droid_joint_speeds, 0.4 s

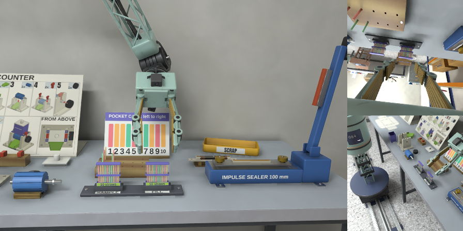R joints -43 71 69 -37 85 153, 731 383 122, 0 -82 -58, 100 0 0, 74. Torso joints 259. Camera 698 -339 332, 10 98 -19, 100 -9 3

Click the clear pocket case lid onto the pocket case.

[-0.02, -0.07, -0.01, 0.02, 0.07, -0.04, 0.58, 0.000]
